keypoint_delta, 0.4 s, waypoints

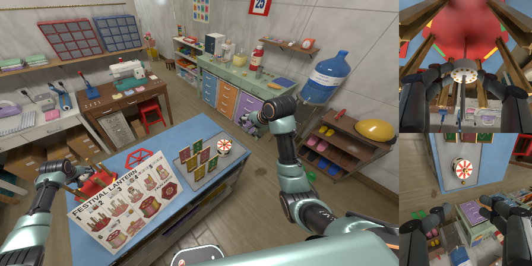R 229 461 465, -7 87 49, -60 -43 67, 45, tips 0 -32 145, 12 30 146, -12 30 146. L -623 701 338, -28 91 30, -73 0 -68, 36, tips 0 26 145, 12 -27 146, -12 -27 147. Base. Camera 853, 0 73 69, 100 0 0

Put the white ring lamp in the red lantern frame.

R500500500503502497498498503t500500500i500500500m500500500 L502560498508497514486497494t500490497i500504499m500513496 B500500500
